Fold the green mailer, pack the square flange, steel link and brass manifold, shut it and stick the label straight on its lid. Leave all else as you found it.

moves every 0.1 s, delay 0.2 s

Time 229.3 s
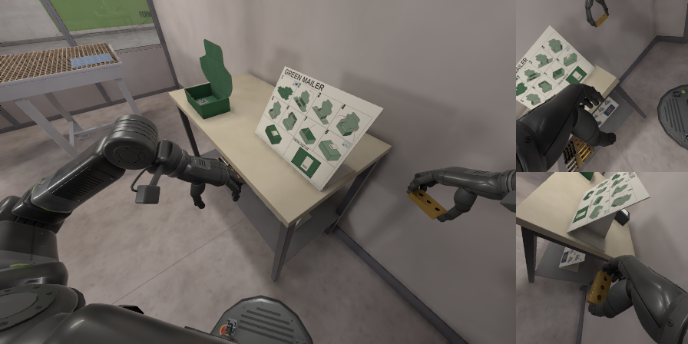C547 R604598313500600501470499596067t515508625i521589626m504590625r487583622l472586609e638559217 L474597315501600499405501469069t515495624i521412625m504411626r488411622l473409609e384584291 E513545

B502509497
B503513495
B503518493
B504523491
B505527490
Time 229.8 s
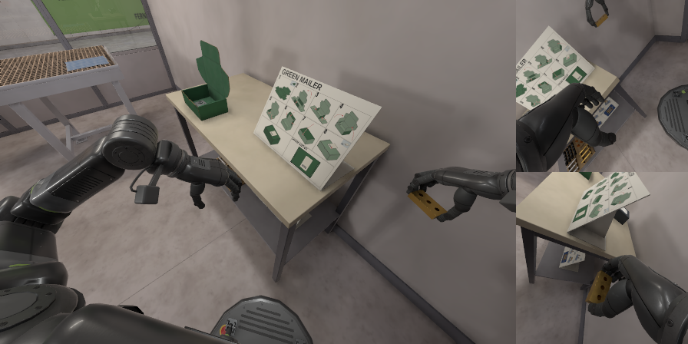C547 R603599313499600501471499596067t516508625i521589626m504590625r487583622l472586610e635559217 L473597315501600499405500469069t515495624i521412625m504411626r488411622l473409609e381583291 E513545

B506530488
B506533487
B507537485
B508542484
B509545482
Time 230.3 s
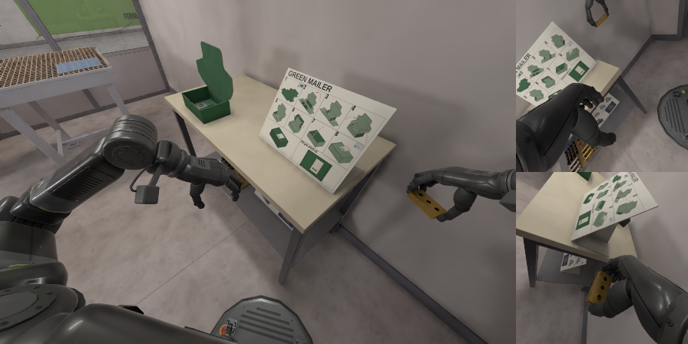C547 R603598313499600501470499596067t516508625i521589626m504590625r487583622l472586610e636559217 L473597315501600499405501469069t515495624i521412625m504411626r488411622l473409609e382584290 E513545

B509548481
B510551480
B511554479
B512557477
B512559477
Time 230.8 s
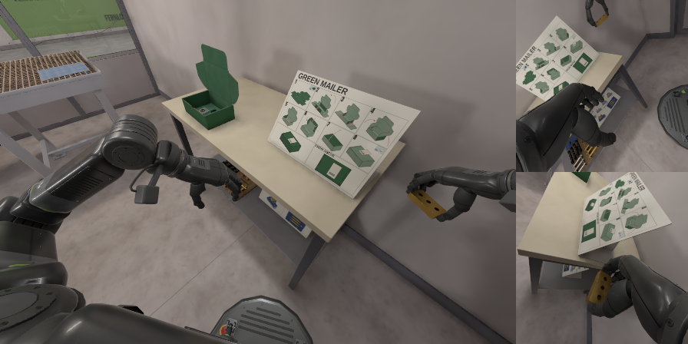C547 R603598313500600501470499595067t516508625i521589626m504590625r487583622l472586610e636559217 L473597315501600499405501469069t515495624i521412625m504411626r488411622l473409609e382583290 E513545

B512562476
Rt500522498m500492500r501500500 B513564475
B513566474
B513567474
B514569473
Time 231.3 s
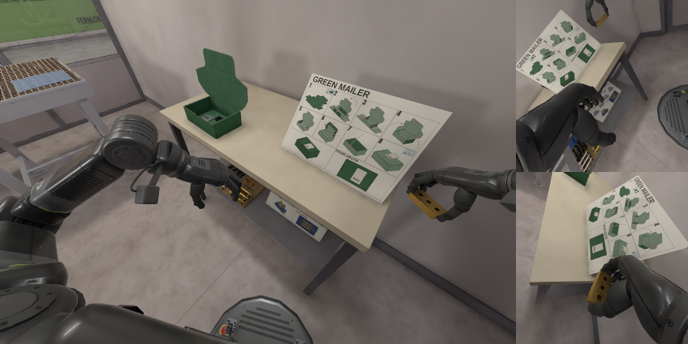C547 R603598313499600501470499596067t516508625i521589626m504590625r487583622l472586609e636559217 L473597315501600499405501469069t515495624i521412625m504411626r488411622l473409609e382584291 E513545

B515570472
B515571472
B514571472
B514572472
B515572472
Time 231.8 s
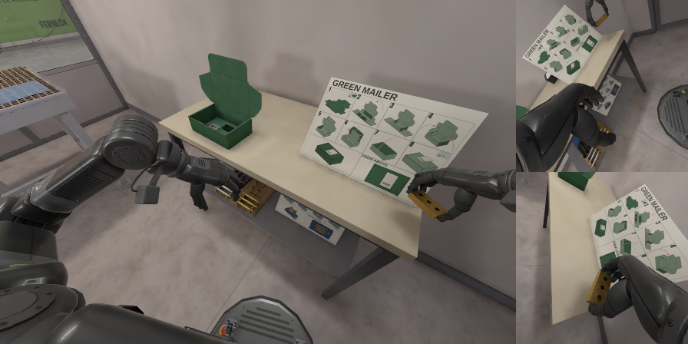C547 R604598313499600501470499596067t515508625i521589626m504590626r487583622l472586609e636559217 L473597315501600499405501469069t515495624i521412625m504411626r488411622l473409609e383584291 E513545

B515572471
B515572471
B515571472
B514571472
B514569473
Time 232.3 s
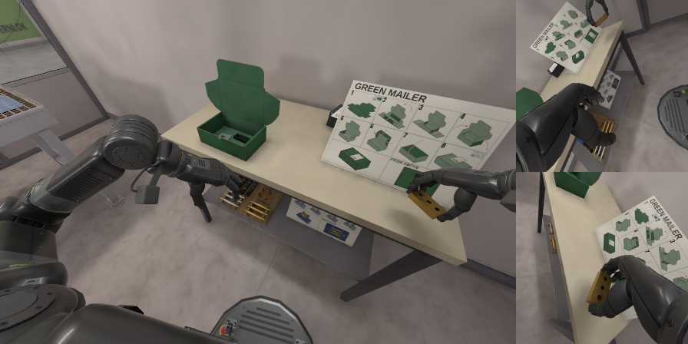C547 R604598313500600501470499596067t515508625i521589626m504590626r487583622l472586609e636559217 L473597315501600499405501469069t515495624i521412625m504411626r488411622l473409609e383584291 E513545

B514568473
B514567474
B513565474
B512563475
B512561476
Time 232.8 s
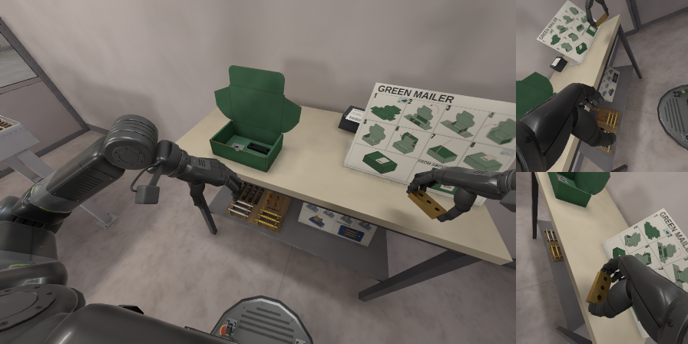C547 R604598313500600501470499596067t515508625i521589626m504590626r487583622l472586610e636559217 L473597315501600499405501469069t515495624i521412625m504411626r488411622l473409609e383584291 E513545

B512558478
B511556478
B510553479
B510549480
B509547482
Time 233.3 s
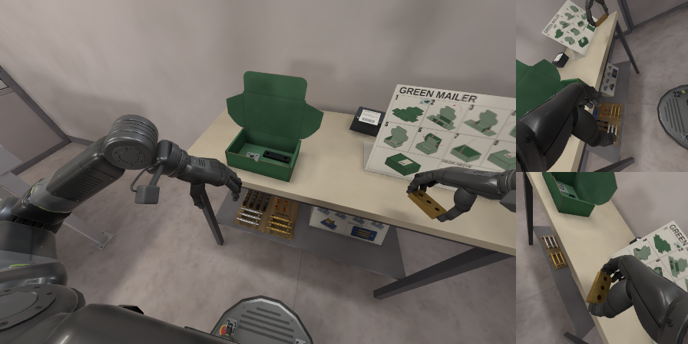C547 R604598313500600500470499596067t515508625i521589626m504590626r487583622l472586610e636559217 L473597315501600499405501469069t515495624i521412625m504411626r488411622l473409609e383584290 E513545

B508544483
B508540484
B507536486
B506533487
B506529488
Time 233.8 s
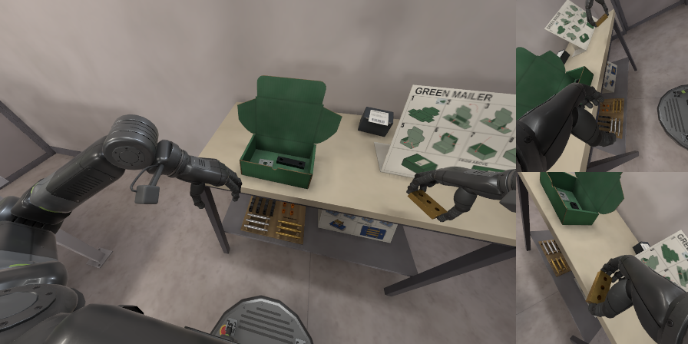C547 R604598313500600500470499596067t515508625i521589626m504590626r487583622l472586610e637559217 L474597315501600499405501469069t515495624i521412625m504411626r488411622l473409609e383584290 E513545

B505524490
B504521493
B503517494
B502512495
B501508496
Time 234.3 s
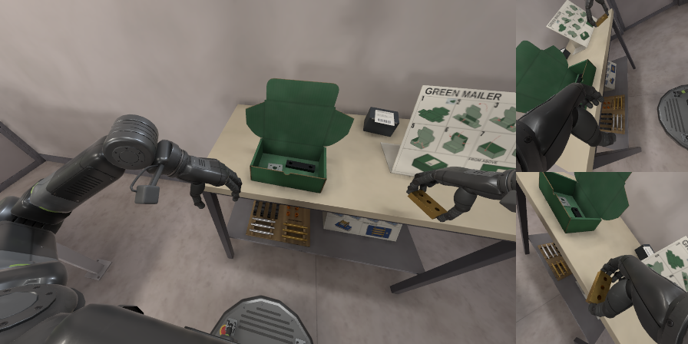C547 R604598313500600500470499596067t515508625i521589626m504590626r487583622l472586610e636559217 L473597315501600499405501469069t515495624i521412625m504411626r488411622l473409609e383584290 E513545

hold
hold
hold
Rt502522498m499492499
hold
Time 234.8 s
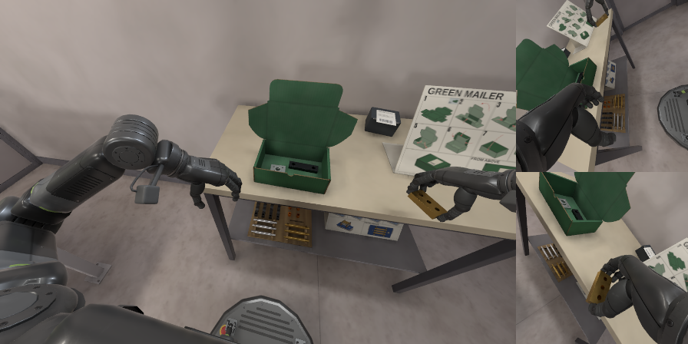C547 R604598313500600500470499596067t515508625i521589626m504590626r487583622l472586610e637559217 L473597315501600499405501469069t515495624i521412625m504411626r488411622l473409609e383584290 E513545

hold
R482498511500492500500
R465498523500485500500
R456499530500481500500
R456499530500480500500
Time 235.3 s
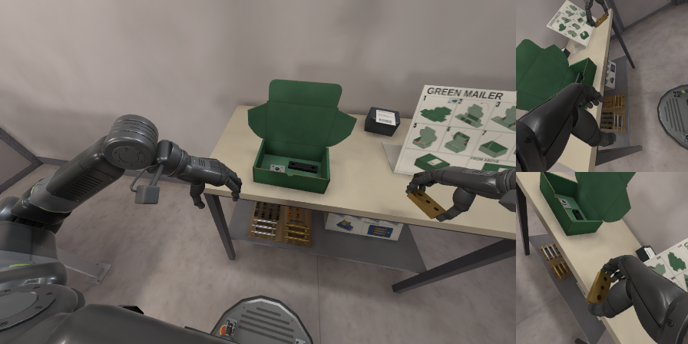C547 R601598315499600501467499594067t516508625i521589626m503590626r487583622l472586610e636560220 L473597315501600499405501469069t515495624i521412625m504411626r488411622l473409609e383584291 E513545

R457499528500480500500
R457498528501481500500
R457498527501481500500e483509548
R457498527501481500500e479505549
R457498528501481500500e476504548
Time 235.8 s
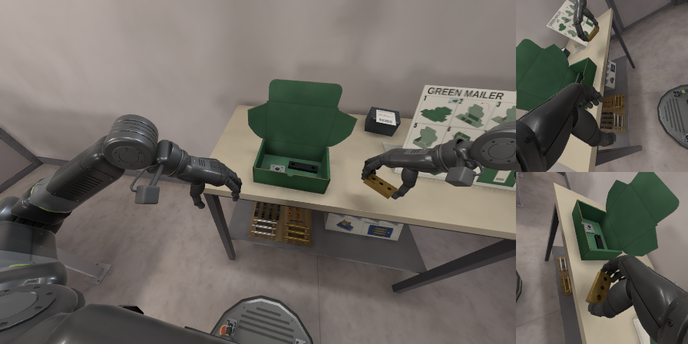C547 R579599329499600500437499577067t516508625i521589626m503590626r487583622l472586610e632569245 L473597315501600499405501469069t515495624i521412625m504411626r488411622l473409609e383584290 E513545

R457498528500481500500t500522497m500492499e472504547
R458498527500481500500e468502546
R457498527501481500500e465500544
R457500527501481500500
R460503525501482500500
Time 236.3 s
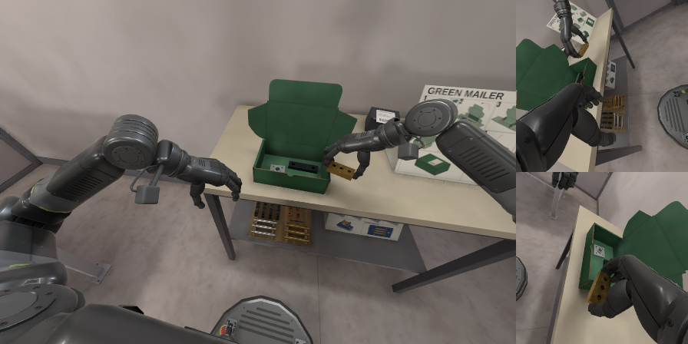C547 R557599344499600500414499551067t516508624i521589626m503590626r487583622l472586610e618571270 L473597315501600499405501469069t515495624i521412625m504411626r488411622l473409609e383584290 E513545

R467517520501485500500
R476532514501489500500
R488544507500494500500
R497546502
R501534499
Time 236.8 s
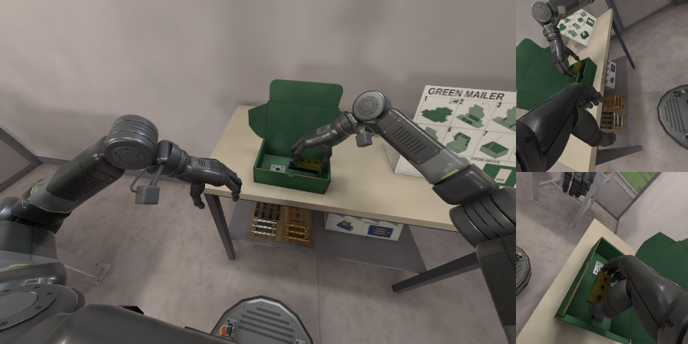C547 R539606356499600500403499524067t515508624i521589626m504590626r487583622l472586610e600574287 L474598315501600499405501469069t515495624i521412625m504411626r488411622l473409609e383584290 E513545

R501519498e501508496
R501510499e501503498
R501509499501500500500e500503499
hold
R501501499
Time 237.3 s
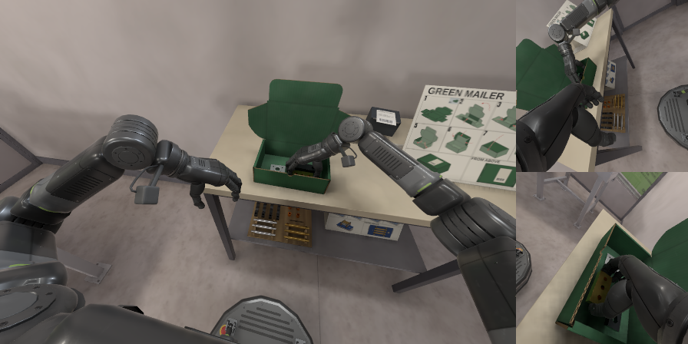C547 R538623357499600500403499523067t515508624i521589626m504590626r487583622l472586610e597581286 L473597314501600499405501469069t515495624i521412625m504411626r488411622l473409609e383583290 E513545

R501499499
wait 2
R501500499t500511500i500493500m500496500
R501501499t500499500i500499500m500499500
Ri500501500m500501500r500501500l500501500
R501500498t500499500i500502500m500502500r500502500
R501499498t500499500i500502500m500502500r500503500l500503500
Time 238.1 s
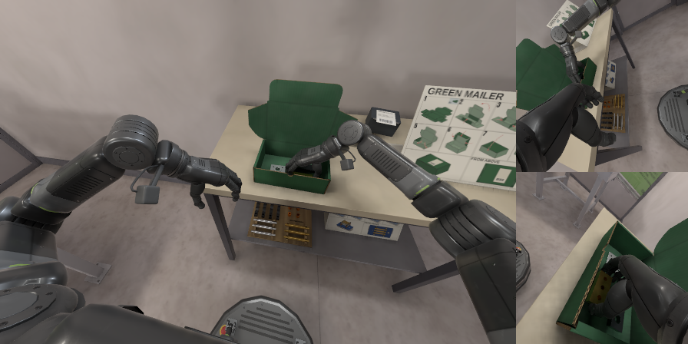C547 R538625357499600500403499523069t515506624i521590625m504590626r487583622l472586609e597582286 L473598315501600499405501469069t515495624i521412625m504411626r488411622l473409609e383584290 E513545

R501498498t500498500i500503500m500503500r500504500l500501500
R500494499t500490500i500507500m500508500r500511500l500507498
R500489499t500492500i500505500r500513499l500508497
R500486499i500501500m500502500
R501484499i500498500m500497500r500503499
R501472499t500501500i500498500r500499500
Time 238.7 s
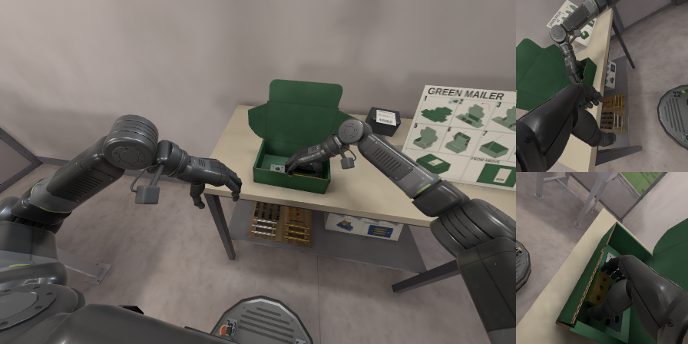C547 R538623357499600500403499523086t515498624i521598626m504598625r487594622l472594607e597581286 L473598315501600499405501469069t515495624i521412625m504411626r488411622l473409609e383584290 E513545

R501459499
R502452498
R507454497
R520463494e512480497
R531474492
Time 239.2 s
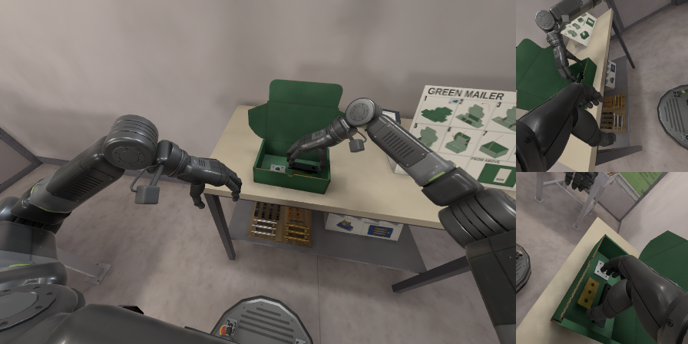C547 R538607357499600500403499523083t515498624i521596626m504596625r487597621l472597606e598574288 L473598315501600499405501469069t515495624i521412625m504411626r488411622l473409609e383584290 E513545

R526487493
hold
hold
R499499499
hold
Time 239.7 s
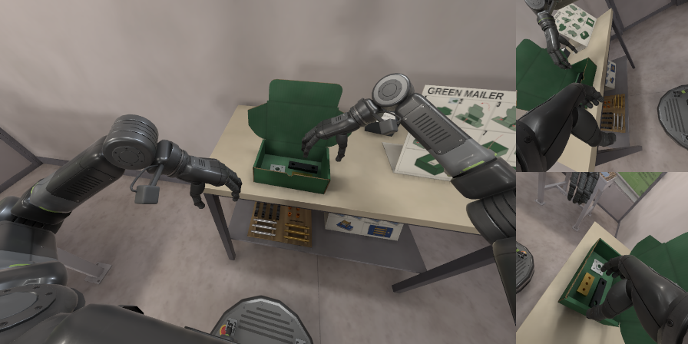C547 R547596355499600501403499523082t515498624i521596626m504596626r487596621l472597606e603568285 L473597315501600499405501469069t515495624i521412625m504411626r488411622l473409609e383584290 E513545

hold
hold
R502499498
hold
hold
hold
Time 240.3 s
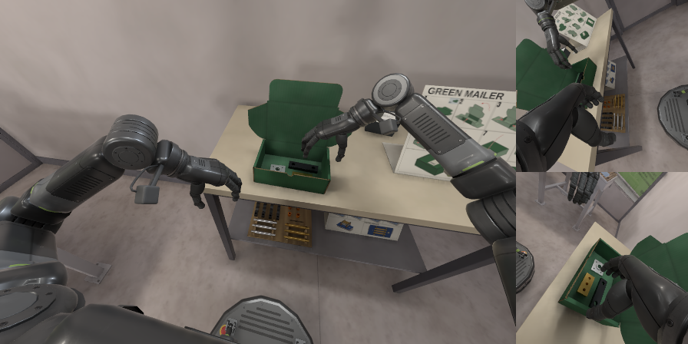C547 R547596354499600500403499523082t515498624i521596626m504596626r487597621l472597606e604568285 L473597315501600499405501469069t515495624i521412625m504411626r488411622l473409609e383584290 E513545

R511496500497509508500t500506500i500495500m500495500r500494500l500495502 L500493515497492493500t500495500i500506500m500505500r500505500l500506500
R522493502493519515500t500511500i500490500m500489500r500488500l500490503 L500487532493483486500t500489500i500511500m500511500r500511500l500512500
R530494503492524518500t500512500i500489500m500488500r500488500l500490502 L499486541491479483500t500488500i500512500m500512500r499512500l500512500
R530495502492524518500t500511500i500489500m500488500r500488500l500490501 L500488541492479483500t500489500i500512500m500513499r500512500l500512500
R529495501492524518500t500511500i500489500m500488500r500488500l500488500 L500490541492479483500t500490500i500511500m500512499r500511500l500505500
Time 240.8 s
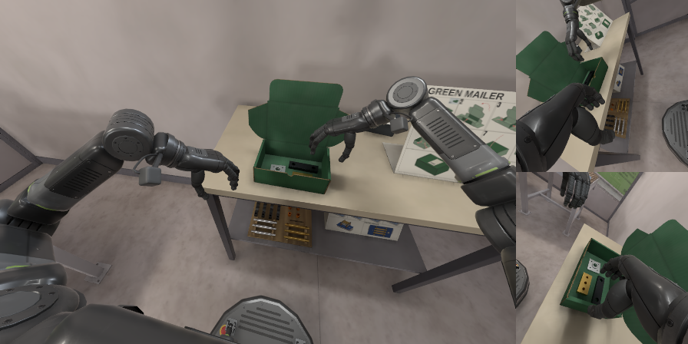C547 R553594355486599495409489539067t515506624i521588626m504588626r487587621l472589609e607570282 L474594323514599493411510455053t515488624i521420625m504419626r488419622l473419609e382584288 E513545

R528494501492524519500t500510500i500488500m500488500r500488500l500488500 L500491541492479482500t500491500i500505500m500506500r500505500l500505500
R527493503493524518500t500509500i500488500m500488500r500489500l500489500e517509477 L499492541492479483500t500497500i500504500m500504500r500504500l500504500
R527493505492524518500t500509500i500494500m500494500r500495500l500495500e516506477 L500492541492479483500t500496500
R526492506492524518500t500503500i500495500m500496500r500497500l500497500 L500492541492479483500t500496499i500504499
R525493507492523518500t500504500 L500493540492479483500t500498500i500501500
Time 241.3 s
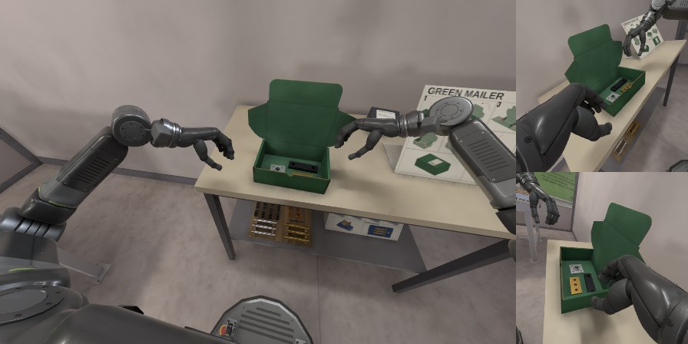C547 R566591357452588496441472576032t515522625i521570626m504569626r487569622l472571609e617577270 L474589345547588490440523424029t515476625i521432626m504432625r488431622l473430609e383588287 E513545

R523491509493523518500t500503499i500496499m500498499 L501493540492479483500i500499500
R521491511493524518500t500502500i500499500m500500499r500499500 L502493539492479483500
R519491512492524519500i500501500 L502493539492478483500
R518491513492524518500m500501500 L503493539492478483500
R516492515492524518500 L505493539492479482500
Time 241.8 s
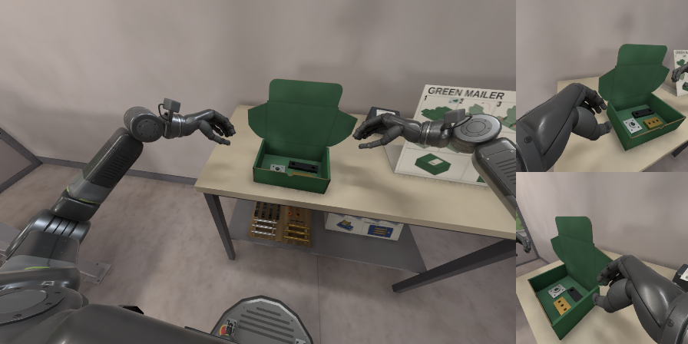C547 R577586363427568511488472595024t515527624i521566625m504566625r487567621l472569609e622579260 L476585367573568501480522405026t515473625i521433625m504433625r488433622l473431609e389595290 E513545

R513492517493523518500e505493493 L507493538492479483500
R510492519493524518500 L510493537492479483500
R505492519493523517500 L515493534492479484500
R493495515494519514500 L521496522494484488500
R483496510496514510500 L526497509497489493500
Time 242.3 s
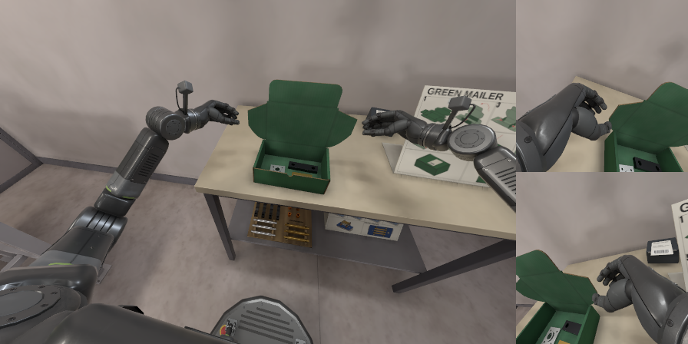C547 R584582373418545536535490593025t515527625i521567625m504567625r487567621l472569609e625578256 L480582388587545523522507403026t515473625i521433625m504433625r488433622l473431609e403603297 E513545

R476497507498509506500 L527498501499493497500
R476498505499505502500 L524497499500496499500
R484498502 L514498499500498500500
R493498500500501500500 L505499499
hold
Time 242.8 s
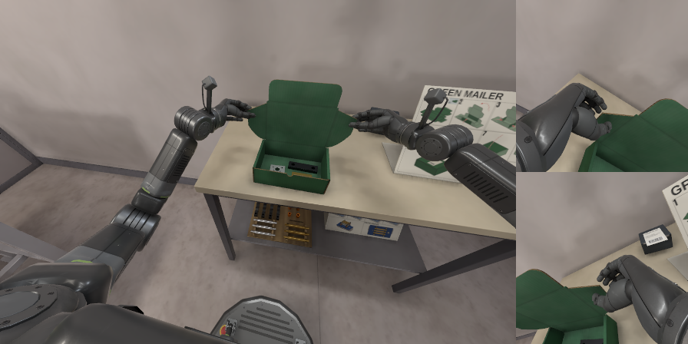C547 R574581378421538549552500585025t515527625i521567625m504567625r487567621l472569609e624574260 L492581393586537534537500407026t515473625i521433625m504433625r488433622l473431609e420609302 E513545

hold
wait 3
R498500500 L498499499
hold
hold
hold
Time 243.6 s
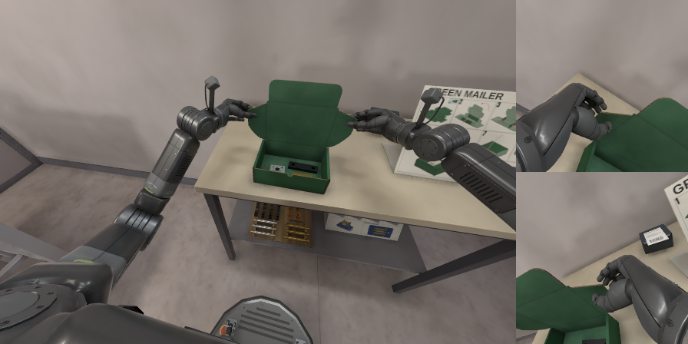C547 R574581379421538549553500585025t515527625i521567625m504567625r487567621l472569609e624575260 L492581393586538534537500407026t515473625i521433625m504433625r488433622l473431609e421609302 E513545

R499498498500501500500t500503500i500497500m500498501r500497500l500497500 L500499498500499500500t500497500i500502500m500503500r500503500l500503500
Rt500506500i500495500m500496501r500495500l500495500 Lt500494500i500505500m500505500r500505500l500505500
R499498498500502500500i500495500m500495500r500495500l500495500 L499499498501499500500m500505500r500505500l500505500
R500499499500502500500t500505500i500495500m500494500r500495500l500494500 L499499499501499500500t500495500i500505500m500505500r500505500l500505500
R499499498500502500500t500505500i500495500m500494500r500495500l500494500 L499499499500498500500t500495500i500505500m500505500r500505500l500505500
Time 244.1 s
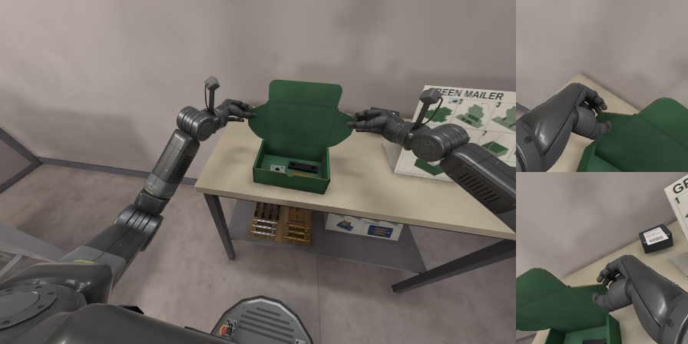C547 R573581379422538550554500584020t515530625i521564626m504565626r487564622l472567609e624575260 L492581393586538535538500407020t515471625i521435625m504436625r488435622l473434609e421610302 E513545

Rt499505500i500494500m500495500r500495500l500494500 Lt500495500i500505500m500505500r500505500l500505500
R499498498500502500500t499505500i500494500m500494500r500495500l500494500 L500498498500499500500t500495500i500505500m500505500r500505500l500505500
Rt500501500i500494500m500494500r500497500l500494500 L500498498500499500500t500495500i500505500m500505500r500506500l500505500
R499499498500502500500t500502499m500497499r500499499l500495500 L500499498500498500500t500500499i500505500m500505500r500500499l500505500
Rt501509497i500497498r501498499l500496500 Lt500497499m500501500r500502499l500505500
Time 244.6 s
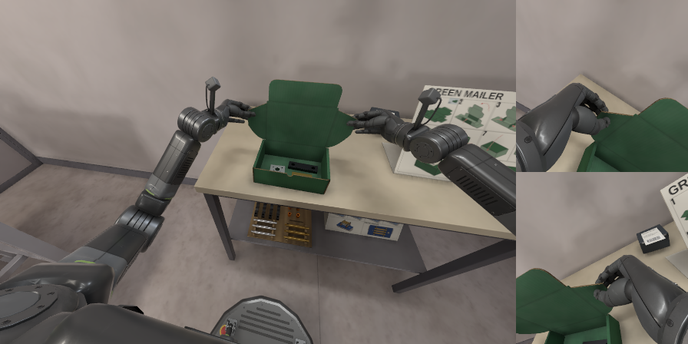C547 R574581378424538552556500583005t515536625i521556626m504556626r487557622l472557609e623576260 L492581393585538537540500408005t515464625i521443625m504444625r488442622l472442609e422610302 E513545

R498499498500502500500t501515495i499495497m501499498 Lt501490497i500503499m500501499r500503499l500504500
R498499498500503500500t502519493i499493496m501497498 L499499498500498500500t502483495i499505497m500503498r500502499
R497500496500508500500t502517494m500496498r500497499 L499499497500494500500t502481493i499507496m500505497r501503499
R496500493500514500500m500495498e495515500 L499499496500490500500r501504498
R496499491500518500500r500496498 L499499495500488500500i500508497
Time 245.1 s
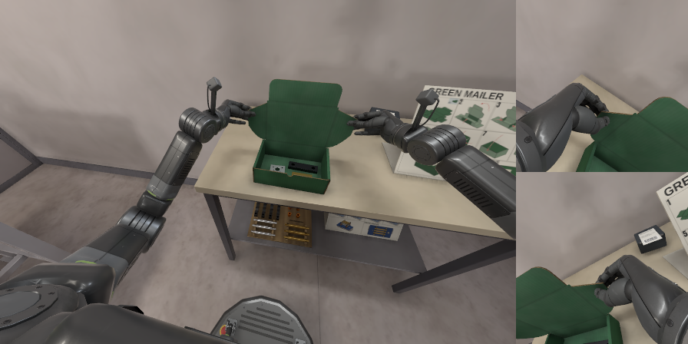C547 R573581378425538555559500580000t515539624i521552625m504555625r488557622l472551610e623578260 L492581393584538539542500409000t515461625i521447625m504446626r487443622l472449609e423611302 E513545

R496499491500520500500 L499500495500488500500m500506497
R495500491500520500500 L499500495500488499500
R495500491500520500500 L499500494500488499500i499507497r500504498
R494500490500519500500 L499500492500488500500
R494500489499519500500e484510515 L499500491500488500500
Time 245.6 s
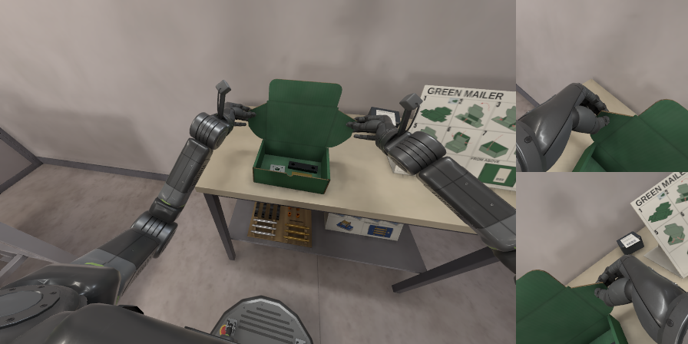C547 R572581375445538574580500560000t515539624i521552625m504555625r487558622l472551610e619587261 L492581391575537554559500419000t515461624i521448625m504446625r488442622l472449609e430615300 E513545

R491501487499519500500e482508517 L500501488499488500500
R488501484500519500500e479509519 L501501485499488500500
R484502482500517500500e478510518 L504502481499488500500e515506496
R481503483499514500500i500494498r501493497 L507503478500489500500e511503498
R479503485499510501500 L511503478500491500500e507499501
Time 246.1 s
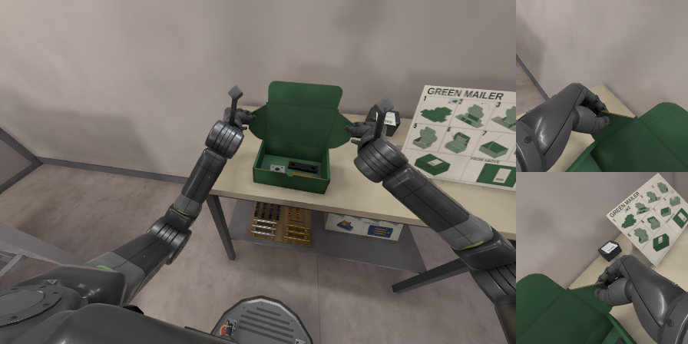C547 R569581370472537589595499530000t514539624i521552624m504555626r487560623l472551610e610593268 L492581387562537569574500433000t514461624i521448625m503445626r487441622l472449609e439619298 E513545

R477502488500507500500 L515502479499493500500e505496504
R475502492500505500500 L518502481499495500500e507494507
R474503494500503500500 L519503483500496500500e511498504
R479507491500502500500t501514495i499491496m500495497r500499500 L514507483501498499500e508505496
R485511487502500500500e489516496 L507511482502500499500t500485494i499510496m501506497r500500501e500509488
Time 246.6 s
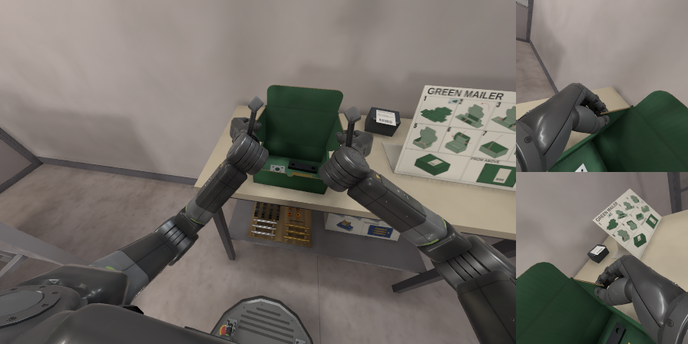C547 R560583363489537592599500512000t516540624i521553625m504554625r487555621l472551610e599596276 L498583377551537578584500445000t515460624i521447625m503446625r487445621l472449609e443618298 E513545

R489515484503498501500t499514495i499492497r500501501e493524485 L502515482502502498500i500508497e491512483
R492518484504496501500e495528478 L499518482503503498500
R494520485504495500500m500497499e499527474 L498520484504505497500i500509497r500501500e483517474
R495522486504493500500 L497521486504507497500e480516472
R496523488505492501500 L497523488504508497500e474512474
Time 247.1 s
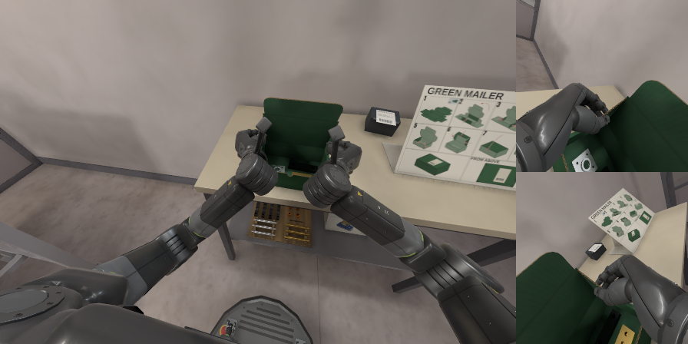C547 R554589357490532594599500511000t516540624i521555626m504554624r488554621l472551610e594605273 L500589369550533580585500447000t516460624i521445625m504447625r488446621l472449609e442623293 E513545

R497522490505491501500 L498522490504509497500
R497515494503493501500 L500515494
R497507498
hold
hold
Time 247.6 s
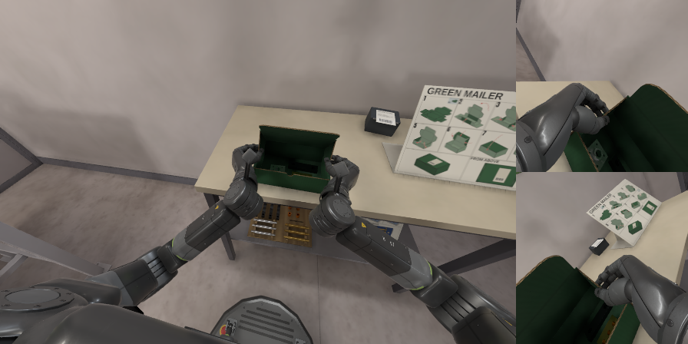C547 R553598351480524595598500520001t514540624i521556626m503555626r488554621l472551610e599612261 L499598363559524577579501439000t515460624i522444626m504445626r488447621l472449609e431628281 E513545

Rt501507497i499494498m501497498 L502501500
R498500500t501500500i500499500m500499500 L501501500
Rt500499500i500501500m500501500r500501500l500501500 L500501500
R501499497t500499500i500502500m500502500r500502500l500502500 Lt501485495i498511496r500501500
R509497483t499498500i500502500m500503500r500503500l500503500 L500501500i498512495
R519496469500499499500t500497500i500502500m500503500r500504500l500504500
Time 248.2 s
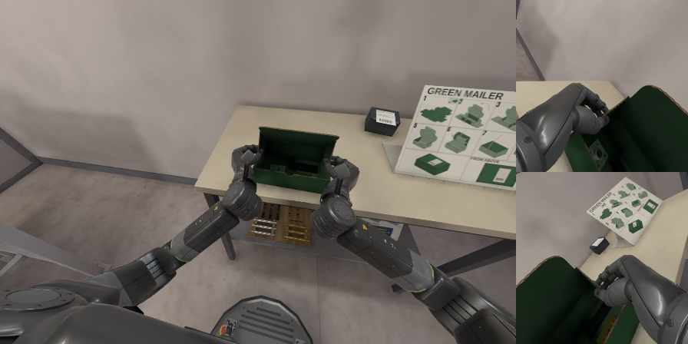C547 R553598351479524595598500521004t515538625i521558626m503556626r488554621l473551609e599612260 L498598363560524577579501438000t515460624i522445626m504445625r488447621l472449609e430628281 E513545

R531493469499497497500t500492500i500507500m500507500r500509500l500509500e538484467
R538489479498493495500t500488499i500511499m500512499r500512501l498516500e547470465
R531486491496489492500t500484500i500515499m500515500r500517501l498519500 L501500500
R520486498495486489500t500483500i500516500m500516500r500518500l499516501
R511485503495485488500t500483500i500517500m500516500r500513500l500519500
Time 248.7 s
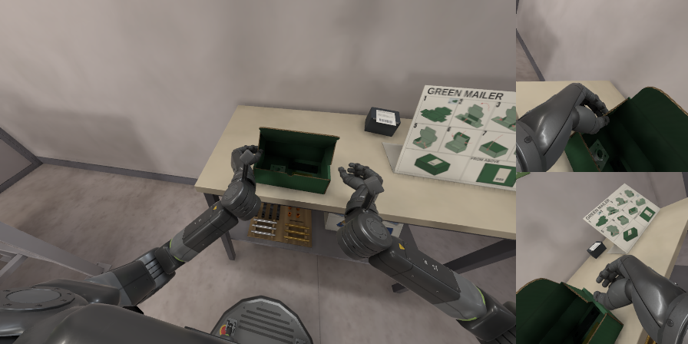C547 R564596340475526593596497527021t515530624i521566626m504565625r488565621l472563610e614606248 L498598363560524576579500438000t514461624i520445625m504446625r488448621l472449609e430628281 E513545

R508484505496485488500t500486500i500513500m500514500r500513500l501513499
R505485505495485489500l502507499
R505485506495485489500l501504499
R504485506495484488500
R503486507495484488500
